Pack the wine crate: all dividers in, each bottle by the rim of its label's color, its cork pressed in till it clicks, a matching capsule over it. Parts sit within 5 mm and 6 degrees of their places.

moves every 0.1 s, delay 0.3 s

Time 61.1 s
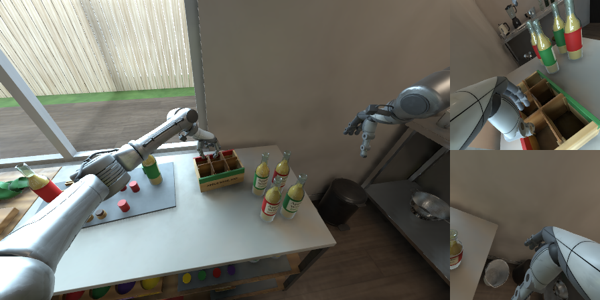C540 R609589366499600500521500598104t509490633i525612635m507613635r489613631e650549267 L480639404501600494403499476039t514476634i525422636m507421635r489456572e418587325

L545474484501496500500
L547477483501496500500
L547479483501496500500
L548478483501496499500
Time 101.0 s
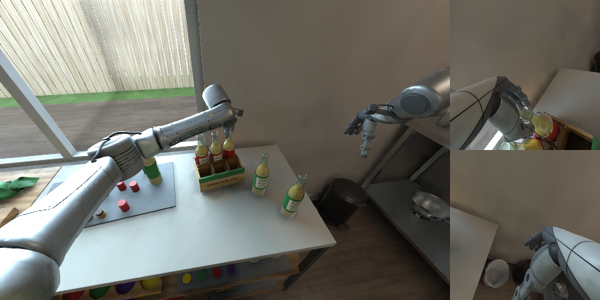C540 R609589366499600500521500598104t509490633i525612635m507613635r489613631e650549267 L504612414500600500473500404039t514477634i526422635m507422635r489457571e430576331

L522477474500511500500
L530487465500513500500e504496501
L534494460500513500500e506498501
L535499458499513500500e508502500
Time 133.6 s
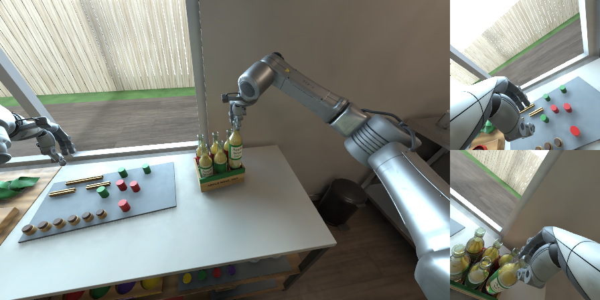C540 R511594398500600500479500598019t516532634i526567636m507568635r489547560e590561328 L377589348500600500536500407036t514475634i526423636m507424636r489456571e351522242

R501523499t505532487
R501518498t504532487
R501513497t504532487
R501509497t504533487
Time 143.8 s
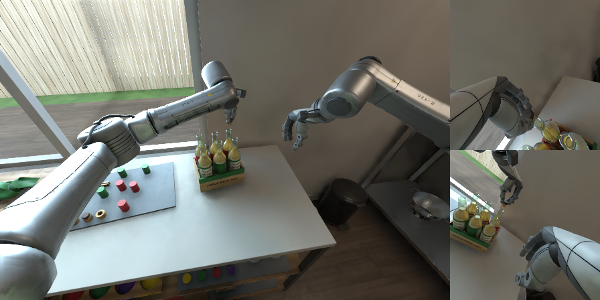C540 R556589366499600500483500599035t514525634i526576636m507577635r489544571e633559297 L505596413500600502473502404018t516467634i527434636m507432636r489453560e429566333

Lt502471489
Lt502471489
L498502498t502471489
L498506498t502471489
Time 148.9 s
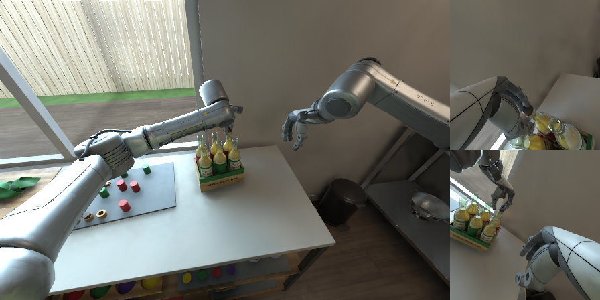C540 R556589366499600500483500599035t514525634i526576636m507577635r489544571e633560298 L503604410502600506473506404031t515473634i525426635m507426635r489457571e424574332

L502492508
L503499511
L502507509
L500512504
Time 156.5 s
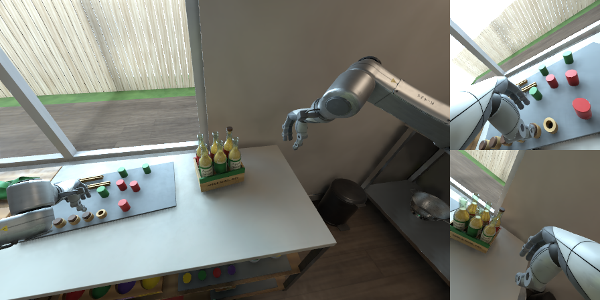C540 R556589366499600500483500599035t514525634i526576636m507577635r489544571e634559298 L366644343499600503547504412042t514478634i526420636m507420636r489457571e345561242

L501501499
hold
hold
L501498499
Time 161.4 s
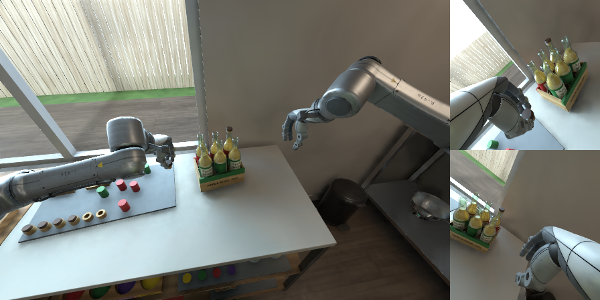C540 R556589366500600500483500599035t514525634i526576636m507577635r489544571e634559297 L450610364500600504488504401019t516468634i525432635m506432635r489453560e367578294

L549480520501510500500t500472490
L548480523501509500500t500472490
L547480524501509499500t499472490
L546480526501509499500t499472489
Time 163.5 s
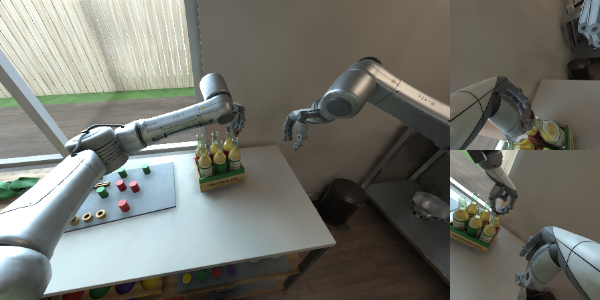C540 R556589366499600500483500599035t514525634i526576636m507577635r489544571e633559297 L511599397502600503448504415019t516467634i525432635m506432635r489453560e421570331

Lt497472489
Lt497472489
Lt497472489
Lt497472489m500513494
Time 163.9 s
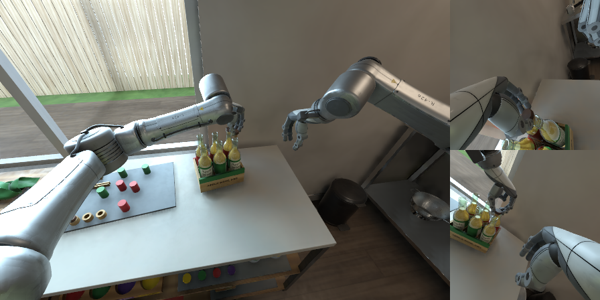C540 R556589366499600500483500599035t514525634i526576636m507577635r489544571e633559297 L510599397502600503448504415019t516467634i525432635m506432635r489453560e420570331

L499503498t497472489
L499507498t497472489
L499510498t497472489
L498508499t497472489
L498504499t497472489
L499501499t497472489
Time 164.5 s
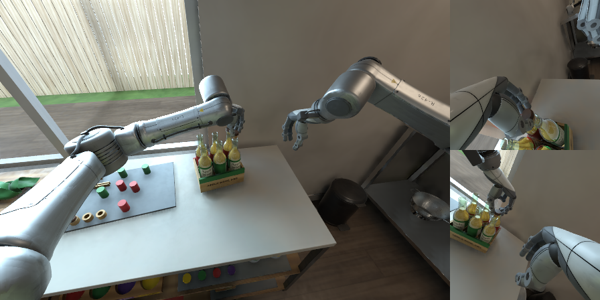C540 R556589366499600500483500599035t514525634i526576636m507577635r489544571e633559297 L510600397502600503448504415019t516468634i525432635m507432635r489453560e420572330

Lt496472489
Lt496472489
Lt497479493i499512497m500510496
L498501499t499493498i500504499m500504499
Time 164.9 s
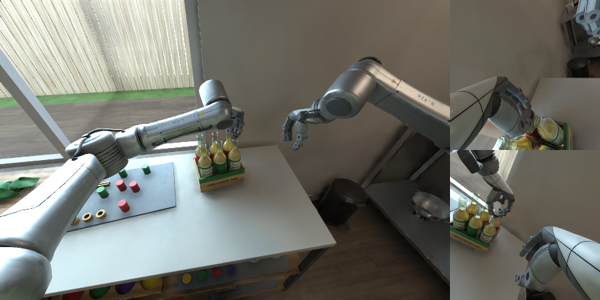C540 R556589366499600500483500599035t514525634i526576636m507577635r489544571e633559297 L510603397502600503448504415019t516468634i525432635m507432635r489453560e420573330

L498504499t500501500i499500500m500499500
L499506499i499499500
L499506498i499499500
L499504498t500500499i500499500m500499500
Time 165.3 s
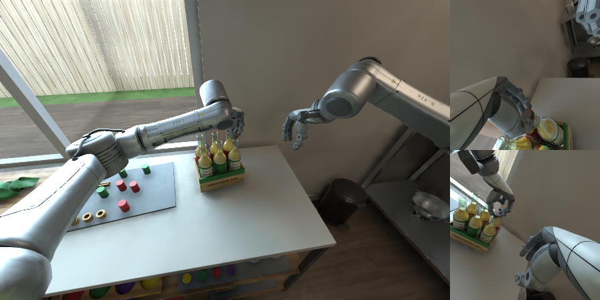C540 R556589366499600500483500599035t514525634i526576636m507577635r489544571e633559297 L510604397502600503448504415020t515468634i526432636m507432635r489453560e420573330

Lt500502500i500497500m500497500
L499499499t499504500i500496500m500496500
Li500497499
Lt500501500r500502504
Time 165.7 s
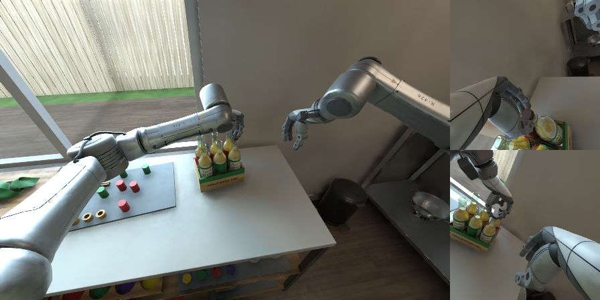C540 R556589366499600500483500599035t514525634i526576636m507577635r489544571e633559297 L510606397502600503448504415024t515470634i525430636m507430635r489453560e420575329

Li500499500r500503507
Lr500503507
L500499498r500501506
Lr500500504
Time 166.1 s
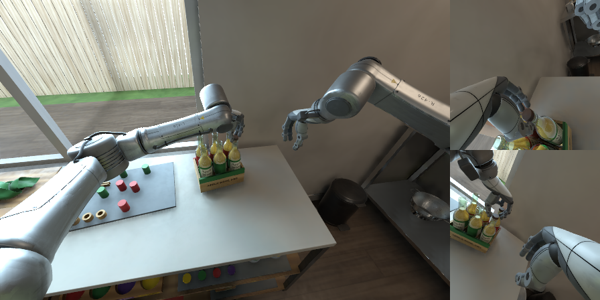C540 R556589366499600500483500599035t514525634i526576636m507577635r489544571e633559297 L510606397502600503448504415031t515473634i525427635m507426635r489453560e420575329

hold
Lt500500501
Lr500500501
L499493499
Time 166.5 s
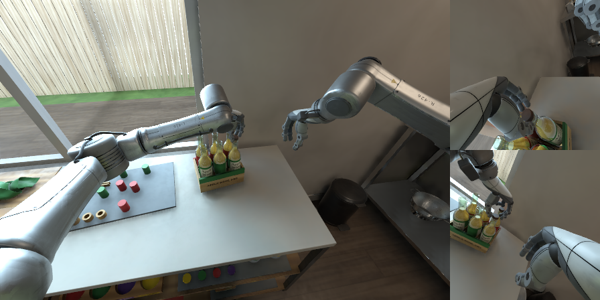C540 R556589366499600500483500599035t514525634i526576636m507577635r489544571e633559297 L511606397502600503448504415031t515473634i526426635m507426635r489457569e420575329

L499484500
L498481499
L497485497
L495492492
L491498486
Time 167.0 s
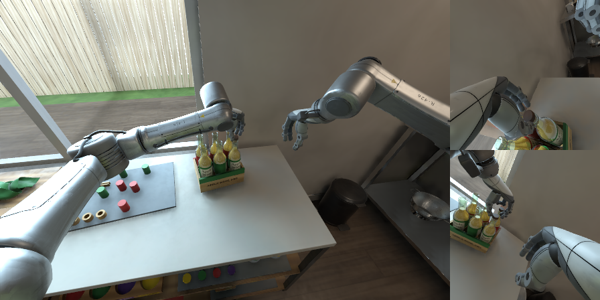C540 R556589366499600500483500599035t514525634i526576636m507577635r489544571e633559297 L511604397502600503448504415031t515473635i526426635m507426635r489457571e421573330

L490505486
L494510491
L498514497
L500517499
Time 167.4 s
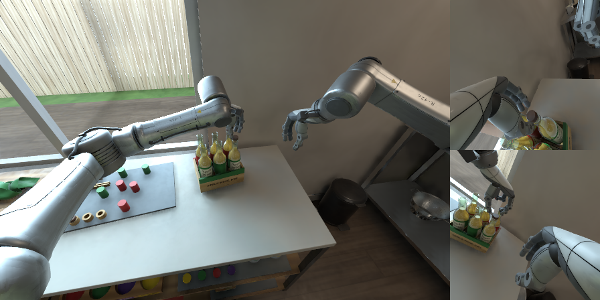C540 R556589366499600500483500599035t514525634i526576636m507577635r489544571e633559297 L509600395502600503448504415031t515473635i526426635m507426635r489456571e418572330

L499515499
L498515498m500498501
L497508499i500498501
L498496500
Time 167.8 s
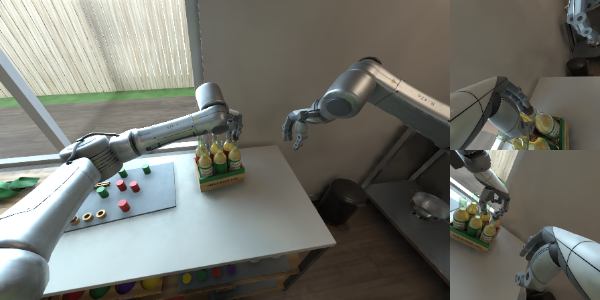C540 R556589366499600500483500599035t514525634i526576636m507577635r489544571e634559297 L508604393503600504448505415030t515473635i525427635m507427635r489456571e416575329

L499489501i501498501m500498501
L501485503m500499501
L504488505i500501500
L506495509m500501500
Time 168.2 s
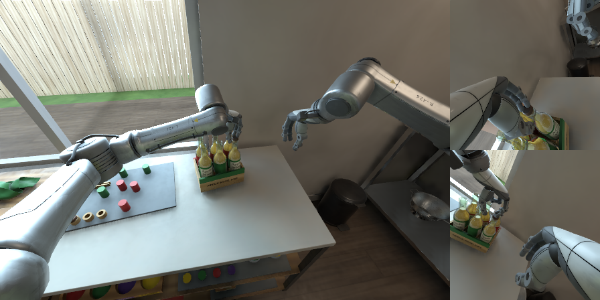C540 R556589366499600500483500599035t514525634i526576636m507577635r489544571e633560298 L508604393503600505448506415031t515473635i525426635m507426635r489456571e416576329

L506503509e512496504
L503510506
L500514502
L498515499
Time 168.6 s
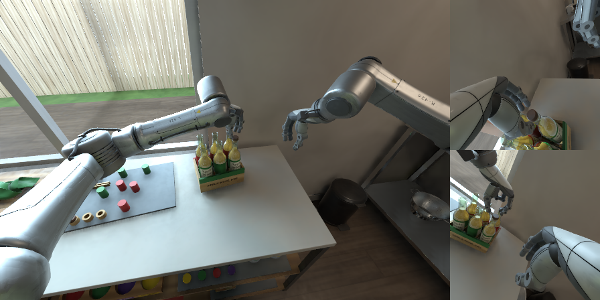C540 R556589366499600500483500599035t514525634i526576636m507577635r489544571e633559297 L510600396502600503448504415031t515473635i526426636m507425636r489456571e419572330

L498510498
hold
hold
hold
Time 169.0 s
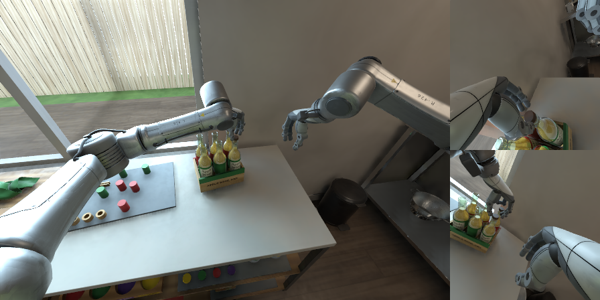C540 R556589366499600500483500599035t514525634i526576636m507577635r489544571e633559297 L510605397502600503448504415031t515473635i526426636m507426636r489456571e420574330

Lt501495500i500504500m500504500
Lt501494500i500506500m500506500
Lt501494500i500506500
Lt500500499i500506500m500506500
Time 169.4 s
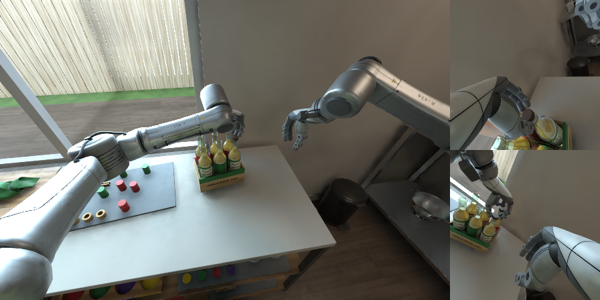C540 R556589366499600500483500599035t514525634i526576636m507577635r489544571e633559297 L510607397502600503448504415031t515473635i526426636m507426636r489456571e420575330

Lt500497499i500502499m500501499
L499500499t502485496i499506498m500506497r500500498
Lt503472491i498510496m500510495r500500497
Lt504466487i497515495m499514494r500500497
Lt504468488r500500497
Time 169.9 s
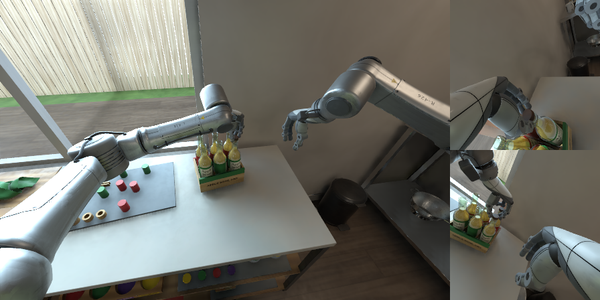C540 R556589366499600500483500599035t514525634i526576636m507577635r489544571e633559297 L510607397502600503448504415023t515471635i526432636m507432636r489456571e420575330

Lt503469488i498516494r500500497
L499498499t503469488r500500497
L499497499t503469488r500500497
L499496499t503469487r500499497
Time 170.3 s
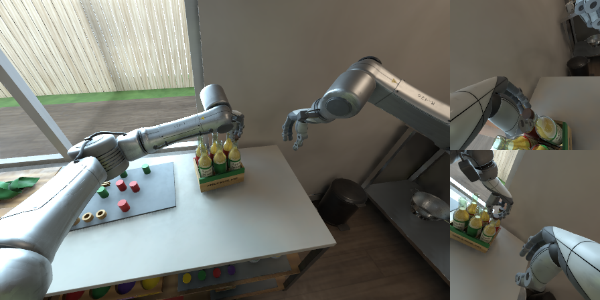C540 R556589366499600500483500599035t514525634i526576636m507577635r489544571e633559297 L510607397502600503448504415019t516467634i525432635m506432635r489456568e420575329

Lt503469488r500499497
Lt503469488r500499497
Lt503470488r500499498
Lt503469488i496516494
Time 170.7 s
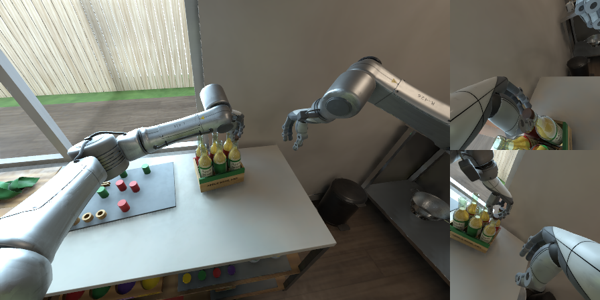C540 R556589366499600500483500599035t514525634i526576636m507577635r489544571e633559297 L510607397502600503448504415018t516467634i527432635m506433635r489456564e420575329

L499497498t501484495i498508497m500506497
L499498498t500500501i501500500m500501500r500501501
L499499498t500501500i501500500m500499500
Li500499500
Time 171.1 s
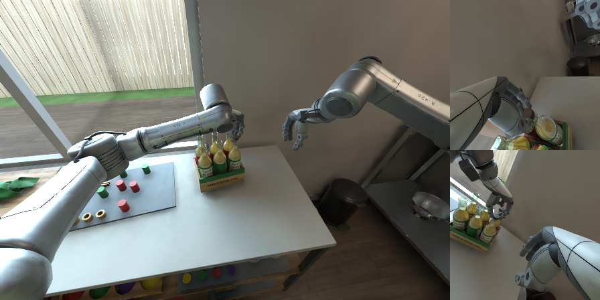C540 R556589366499600500483500599035t514525634i526576636m507577635r489544571e633559296 L510607397502600503448504415018t516467634i527432635m506433635r489455561e420575329

Lt500500499m500499500
Li500499500m500499500
Lt499504500i500495500m500495500
Lt499506500i499494500m501491500r500501504
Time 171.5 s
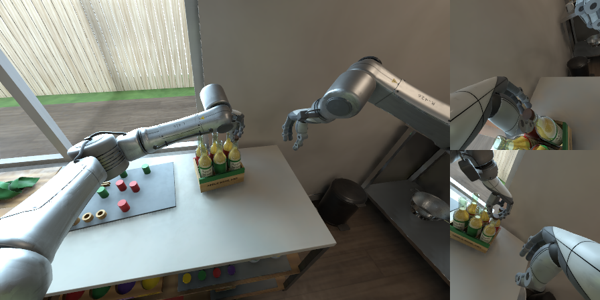C540 R556589366499600500483500599035t514525634i526576636m507577635r489544571e633559297 L510606397502600503448504415023t515470635i527430636m506432635r489456562e420575330

Lm501493500r500501506
Lt500502500m501498500r500501506
L499498499r500500505
L499490499t500503500i500496500m500497500
L498479499500499500500m500496500r500500502
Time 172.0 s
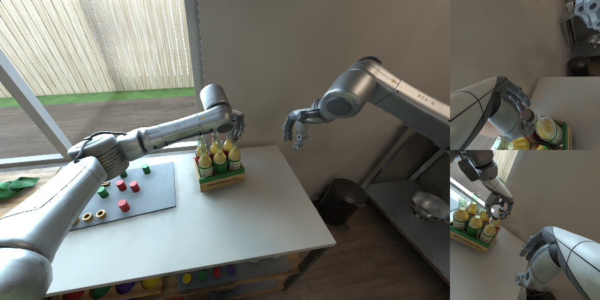C540 R556589366499600500483500599035t514525634i526576636m507577635r489544571e633559297 L511607397502600503448504415035t514475634i526425636m506424635r489457565e420575329

L493465497500495500500m500496500
L487456494500491500500r500500501
L472462488500488501500
L458477483500486501500
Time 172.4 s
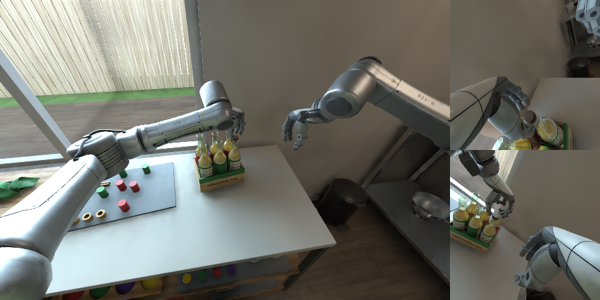C540 R556589366499600500483500599035t514525634i526576636m507577635r489544571e633559297 L511603397502600503448504415040t514477634i526421636m507421635r489457570e421573330

L447497480499487500500e460502487
L445510479499489500500e456509482
L445519479499490500500e455513478
L446521479499490501500
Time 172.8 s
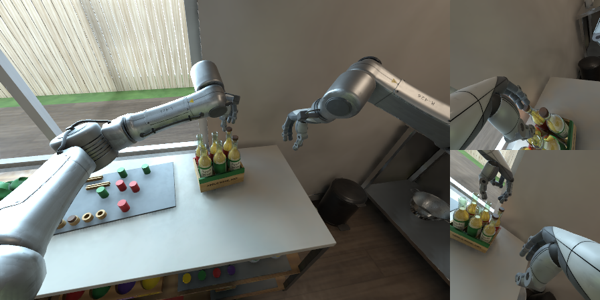C540 R556589366499600500483500599035t514525634i526576636m507577635r489544571e633559297 L500589393501600504462504407042t514478634i526420636m507420635r489457571e413567329

L447521479499490501500
L447521479499490501500
L446521480499490500500
L446521479499491500500
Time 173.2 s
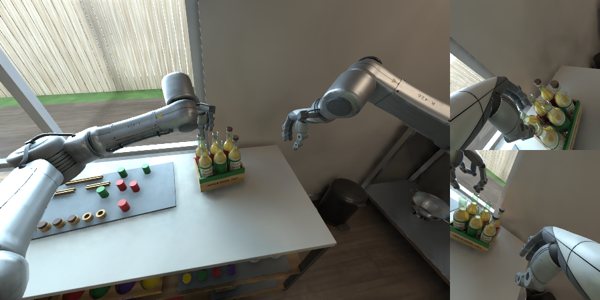C540 R556589366499600500483500599035t514525634i526576636m507577635r489544571e634559297 L479595385501600504477504403042t514478634i526420636m507420635r489457571e395571321

L446521479499491501500
L447521479499490501500e465502463
L448521480500490501500
L448520479500491500500
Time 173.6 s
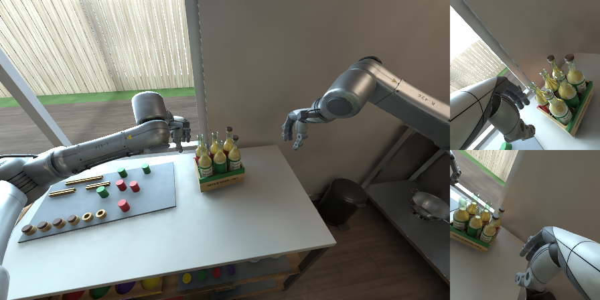C540 R556589366499600500483500599035t514525634i526576636m507577635r489544571e634559297 L457603378501600504490504401042t514478634i526420636m507420635r489457571e378576307

L448520479499491500500
L447520479499490501500
L447520480500490501500
L448520480500490500500e478488459
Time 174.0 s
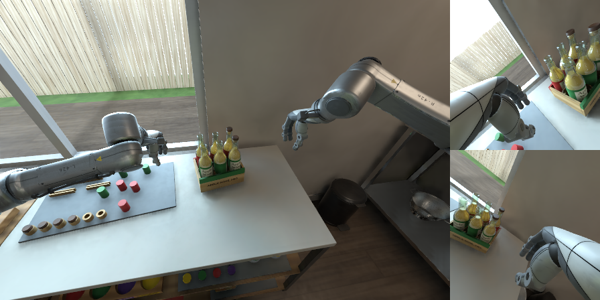C540 R556589366499600500483500599035t514525634i526576636m507577635r489544571e634559297 L439611371500600504502504400042t514478634i526420636m507420635r489457571e364577291

L448520480500490500500e480483460
L448520479500491501500e484484462
L448520479500491501500e487484464
L448520479500490500500
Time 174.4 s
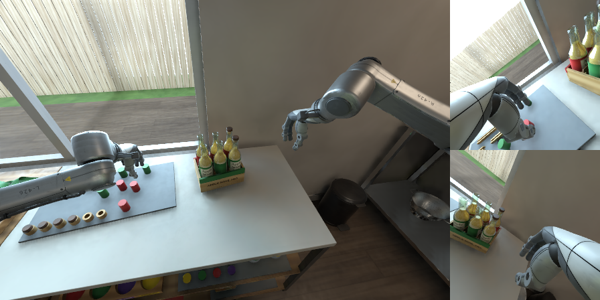C540 R556589366499600500483500599035t514525634i526576636m507577635r489544571e634559297 L414620362500600504518504402042t514478634i526420636m507420635r489457571e353574272

L448520480500490500500
L448520480500490500500
L449519480500491500500
L449519479500491501500
